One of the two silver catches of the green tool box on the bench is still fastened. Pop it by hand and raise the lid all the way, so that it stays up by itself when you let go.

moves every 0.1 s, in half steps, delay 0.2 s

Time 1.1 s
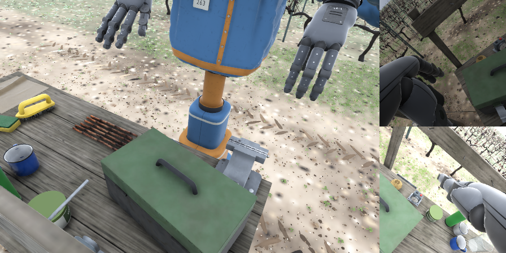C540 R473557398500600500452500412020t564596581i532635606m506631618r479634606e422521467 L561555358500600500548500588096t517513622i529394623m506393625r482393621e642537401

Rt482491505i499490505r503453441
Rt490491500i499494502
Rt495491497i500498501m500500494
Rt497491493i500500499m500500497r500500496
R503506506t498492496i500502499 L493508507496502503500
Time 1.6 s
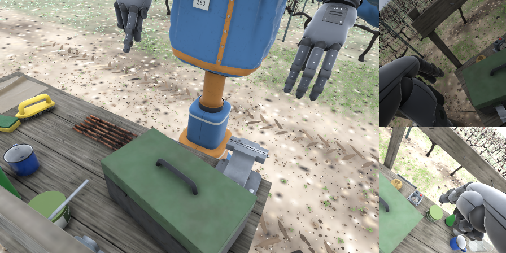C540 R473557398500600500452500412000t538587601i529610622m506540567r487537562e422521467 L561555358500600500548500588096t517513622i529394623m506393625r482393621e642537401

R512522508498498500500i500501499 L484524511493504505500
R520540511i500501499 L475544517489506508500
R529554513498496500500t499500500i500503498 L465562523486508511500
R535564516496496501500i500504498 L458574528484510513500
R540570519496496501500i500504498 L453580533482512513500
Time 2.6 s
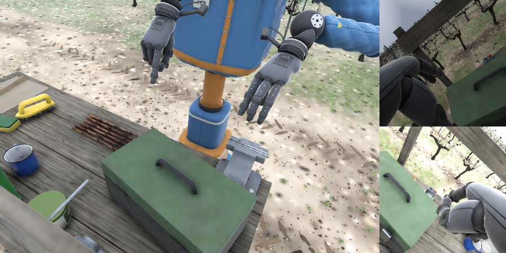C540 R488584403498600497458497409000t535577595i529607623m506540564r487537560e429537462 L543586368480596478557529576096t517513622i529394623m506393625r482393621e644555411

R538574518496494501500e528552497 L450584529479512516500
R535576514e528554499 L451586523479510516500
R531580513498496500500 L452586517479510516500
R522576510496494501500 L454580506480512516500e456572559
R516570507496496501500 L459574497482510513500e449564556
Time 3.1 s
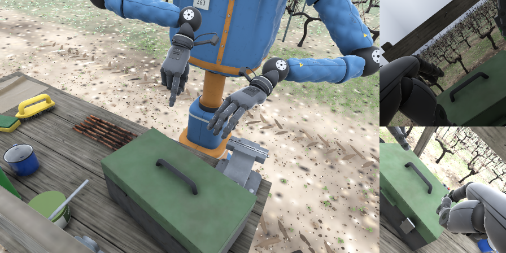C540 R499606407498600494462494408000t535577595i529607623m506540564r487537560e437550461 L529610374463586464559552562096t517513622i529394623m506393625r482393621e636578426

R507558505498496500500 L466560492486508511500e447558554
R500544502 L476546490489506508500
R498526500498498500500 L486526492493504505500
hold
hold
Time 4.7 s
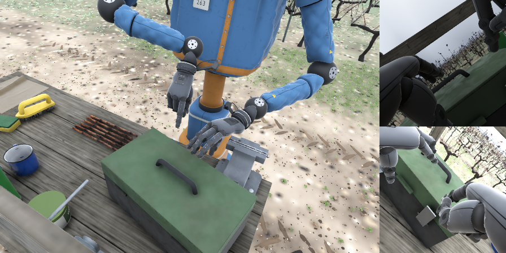C540 R501623408497600492466491407000t535577595i529607623m506540564r487537560e440557463 L519628372450575457557566549096t517513622i529394623m506393625r482393621e623592440

R495526497e506492491 L483534485
R495524497e507494493 L485534486
R496526499e507496493 L488530490
R496524499e507496493 L493526493
R496522499e507498495 L498522498
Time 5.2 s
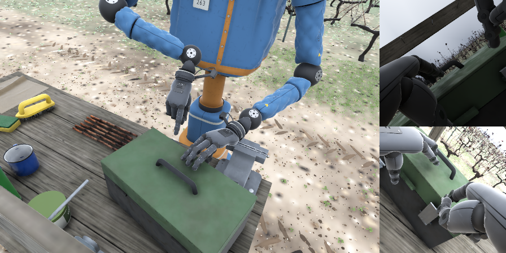C540 R500631406497600492466491406000t535577595i529607623m506540564r487537560e442557461 L515638367450575457557566549096t517513622i529394623m506393625r482393621e610597445

R495518497e507498495 L498518502
R496520499e509498492 L500520502
R498520498e509498492 L500518502
R500520500e511498494 Li500504502m500504502
R503518504e511500494 Lm500505502r500502501
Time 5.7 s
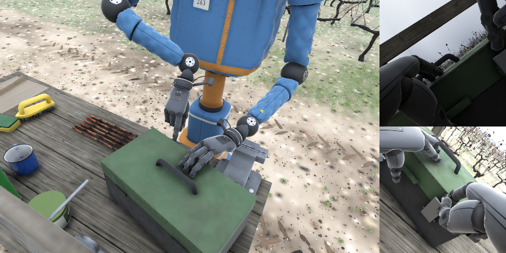C540 R499637405497600492466491407000t535577595i529607623m506540564r487537560e444556459 L514642366449574456556567548096t517513622i529391622m506389623r482392621e604600450

R504516509i500503498e509500494 L498514502i499506502m500506502
R509518515i500503497e511502494 Lm500507502r500503501
R513518518e513504496 Li499507503m500508502
R518518521i500499498e515504493 Lm500508502r500503501
R523518526i500496499e519502491 L500514502i499508503m500509502r500503501
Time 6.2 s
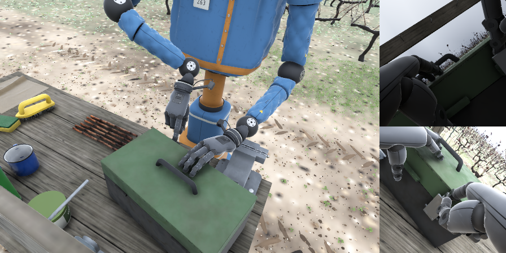C540 R500640406496599489465489407000t535577595i530615619m506540564r487537560e447556457 L514642366449573455555568548096t517513622i529391622m506389624r482392621e602600451

R530524533e526504489 L501508504i499508503r500503501
R537534538i499488505e534506488 L503500506503500495500i499508503m500509502
R537544538i498481509e539512489 L503494504502500498500
R516544520i499490504e535510492 L500486502498502502500r500499500
R506542511i499493503e530510495 L497484496493502507500m500505501
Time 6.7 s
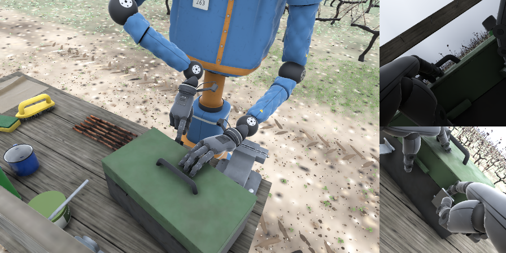C540 R506647412497600490465490407000t535577595i530614617m506540564r487537560e454557455 L514641367449573455555568548096t517513622i529395624m506394625r482395622e604600451

R503530508i500496503e522510498 L495488495490500512500i500499500m500499500
R504506513i500499502 L495494497490500512500i500496498m500495499r500499499
R509482517i500501501 L496498499490500510500i501495498m500494499e445502522
R508482511i500503500
R503492506i500504499 L498496500498498502500
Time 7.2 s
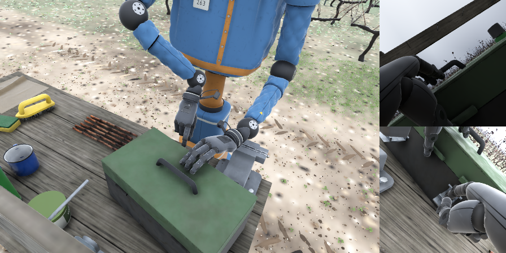C540 R508654415497600492466491407000t535577595i529606621m506540564r487537560e459559454 L513638365442565451549576542096t517513622i529399625m506396625r482393621e593601458

L500496500
hold
R498496502 L500494502t500498501
R493484505 L500482502497500505500
R486470511e472486503 L503470504492500510500t500497501
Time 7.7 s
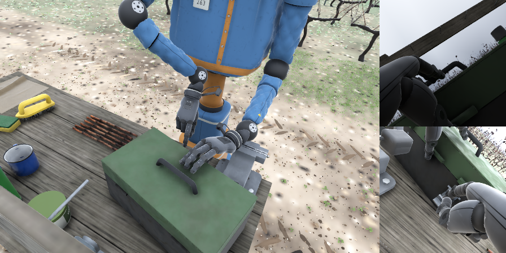C540 R509653416497600492466491406000t535577595i530610620m506540564r487537560e458558454 L513638365441563449548578541096t517514621i529399625m506393625r482393621e591601458

R473458519 L503458506488498512500
R462450525 L503452508486496515500e495500515
R452446529 L503444504486494515500t499495502e506500509
R452452529e450452503 L500444500488494512500e505500505
R469470518 L498464500e513502496
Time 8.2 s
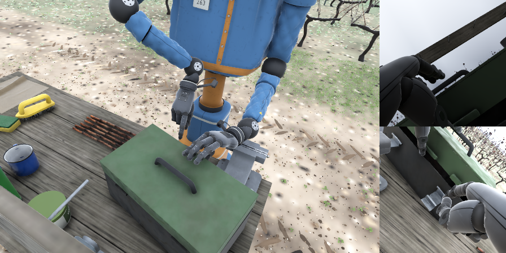C540 R502642420497600491466491407000t535577595i530610620m506540564r487537560e447550455 L514629365437552442538586535096t517515621i529399625m506393625r482393621e590601462

L500486500496500503500t500495502e525500483
Le530498476
L500496500500500500500t501495502e530498476
Le528498477
Lt500496501e526496477
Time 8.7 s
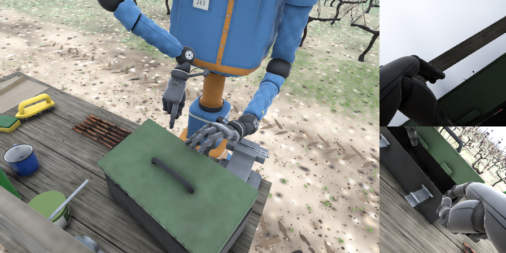C540 R496638423497600492466491407000t535577595i530610620m506540564r487537560e443546455 L514622365435546439534589531096t517513622i529399625m506393625r482393621e597601459

Le524496475
Le522496476
Le520494476
Le520494474
Le520494474
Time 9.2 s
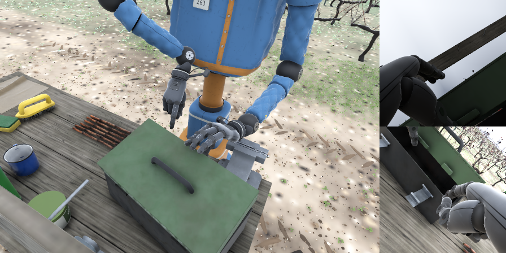C540 R496638423497600492466491407000t535577595i530610620m506540564r487537560e443546455 L514622365436547439534588532096t517513622i529399625m506393625r482393621e604600453

Le519494472
Le517492472
Lt500496501e517490470
Le517488469
Lt500497501e516488467
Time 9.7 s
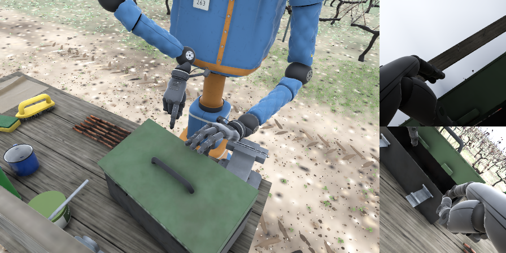C540 R496638423497600492466491406000t535577595i530610620m506540564r487537560e443546455 L514622365436547439534588532096t517513622i529398625m506393625r482393621e610598447

Lt500498500e518486462
L498496500t500500499e517486460
Lt500501499e515484459
Lt499504499e515480457
Le512476453
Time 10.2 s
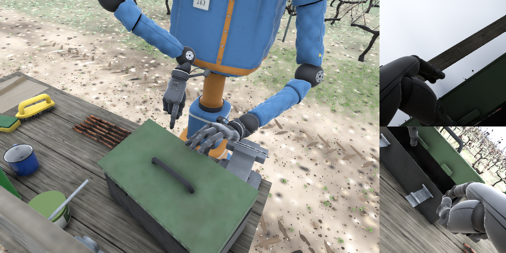C540 R496638423497600492466491406000t535577595i530610620m506540564r487537560e443546455 L514623365436547439534588532096t517516619i529398625m506393625r482393621e615594437

R497496505 L498494500t500494503i500499500m500501500r500502500e510476453
R480480514e484478501 L498474500495498505500t501491505i500505500m500507500r501508500e505486471
R456460524e466450504 L494450499492494510500i499511500m500512500r501513500e499496492
R447454530e462436505 L485442497490492510500i499510500m500512500r501512500
R450456529e470436503 L477444494489492508500t500495502i499509499m500512500r501512500
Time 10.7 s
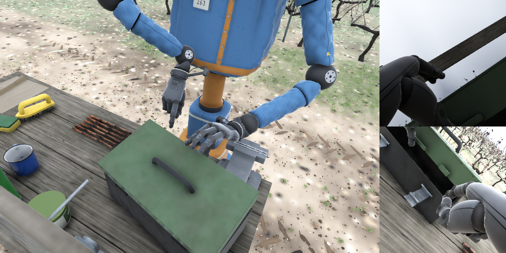C540 R495636424497600492466491407000t535577595i530610620m506540564r487537560e442544455 L514621364435545438532589531096t517519619i528400625m506395625r482396621e618590429

R462464523e480444502 L474452491493492505500t501498501i499510500m500512500r501512500
R473472517e486458502 L471460487497492505500t501498501i499510500m500512500r501512500
R484484511e494476501 L470466483502494500500i499512500m500512500r501512500
L468466481505494495500i499511500m500512500r501512500
L470468479511496492500i499511500m500512500r501511500
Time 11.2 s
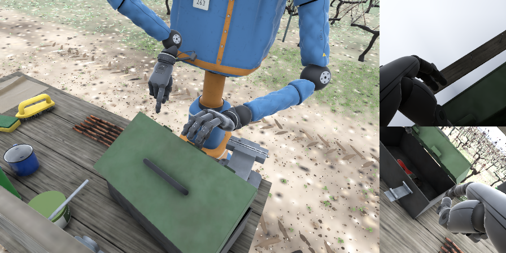C540 R482625430497600491466491407000t535577595i530610620m506540564r487537560e434528456 L508607361438537430524593528080t516515621i527419625m506417625r484418621e611593430

L471470477514498489500t501492502i500501499m500499499r500503500
L476474480512498488500t500491503i500498499r500499500e462510513
L481478487510500490500t500484503i500505499m500502499r500501500e470504503
L486480490507500495500t500486503m500506500r501506500e482500493
L491486494505500495500t501488502i499507499e492494481
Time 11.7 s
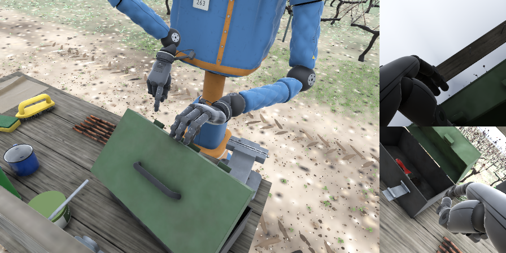C540 R482625430497600492466491407000t535577595i530610620m506540564r487537560e434528456 L500600354444550433532587538067t516509623i526427624m506423624r485427621e602596434

L495492497t501492501i500504499m500503500
Lt501492500i500503499m500502499r500502500
Lt501493500i500503499m500502499
Lt500493500i500503500m500502500r500501500
Lt500492500i500503500m500503500r500502500
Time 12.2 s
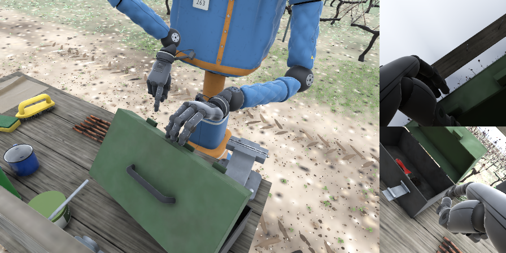C540 R482625430497600492466491407000t535577595i530610620m506540564r487537560e434528456 L498598353446554435535584541044t517494625i525436623m506431623r486434621e601595432

Lt500492500i500503500m500503500
Lt500491499i500504499m500504499r500502500
R502498502 Lt500491499i500505499m500504500r500503500
Lt500487498i501491502m500497501r500495500
Lt500488498
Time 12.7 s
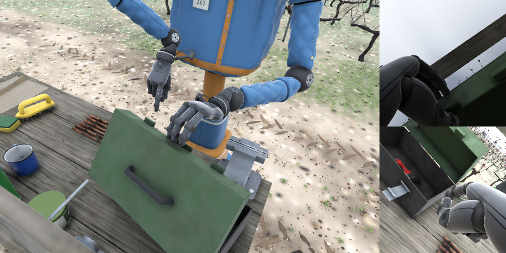C540 R482625430497600492466491406000t535577595i530610620m506540564r487537560e435528456 L498598353446554435535584541030t517485625i525441622m506436623r486437621e601595432

Lt500490498
hold
L498496500502500500500t500499499i500497500m500497500r500497500
L493492495509500494500
L488490488514500487500t500502500
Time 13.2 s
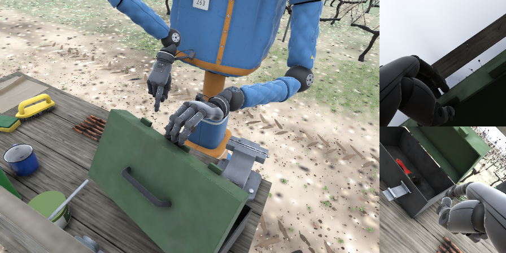C540 R482625430497600492466491406000t535577595i530610620m506540564r487537560e435528456 L498598353446554436535584541024t517472623i525432624m506432624r485431621e601595431

L485490482518500485500t500502500
L482490479520500484500t500503500
L480488477520500484500t500503501
L478486478518500485500
L477488476512502488500
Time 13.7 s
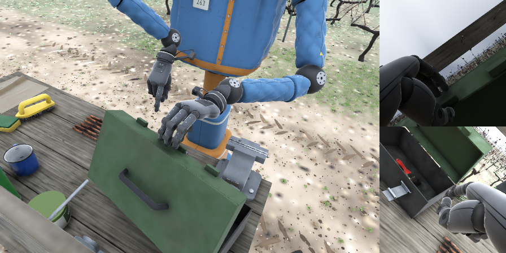C540 R482625430497600492466491407000t535577595i530610620m506540564r487537560e435528456 L494597348453569445544573553029t517475623i526429624m506429624r485429621e601584412

L475490474507502493500
L475492472
L472496470500500502500
L472498469497500505500
L469500465495500505500
